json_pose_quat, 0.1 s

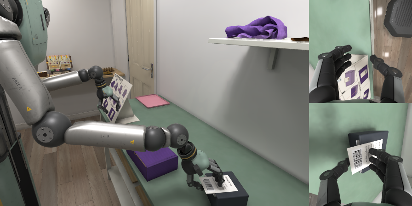R 667 -398 88, 52 -10 -85, 83 -14 53, 44, tips 0 -32 145, 23 29 147, 0 29 147, -23 29 147. L 382 220 154, 28 -1 -96, -96 4 -28, 46, tips 0 33 144, 23 -31 147, 0 -31 147, -23 -31 147. Base. Camera 338 -844 591, 26 90 -36, 96 -28 -1
{"right": {"position": [0.667, -0.398, 0.088], "rotation": [0.216, 0.736, 0.618, 0.174], "gripper": 0.044, "thumb": [0.000, -0.032, 0.145], "index": [0.023, 0.029, 0.147], "middle": [0.000, 0.029, 0.147], "ring": [-0.023, 0.029, 0.147]}, "left": {"position": [0.382, 0.220, 0.154], "rotation": [0.097, -0.686, 0.714, -0.100], "gripper": 0.046, "thumb": [0.000, 0.033, 0.144], "index": [0.023, -0.031, 0.147], "middle": [0.000, -0.031, 0.147], "ring": [-0.023, -0.031, 0.147]}, "base": [0.000, 0.000, 0.000]}

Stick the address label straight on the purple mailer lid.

{"right": {"position": [0.667, -0.398, 0.089], "gripper": 0.035, "thumb": [0.000, -0.027, 0.145], "index": [0.023, 0.024, 0.147], "middle": [0.000, 0.024, 0.147], "ring": [-0.023, 0.024, 0.147]}, "left": {"position": [0.381, 0.220, 0.154], "gripper": 0.047, "thumb": [0.000, 0.033, 0.145], "middle": [0.000, -0.030, 0.147]}}
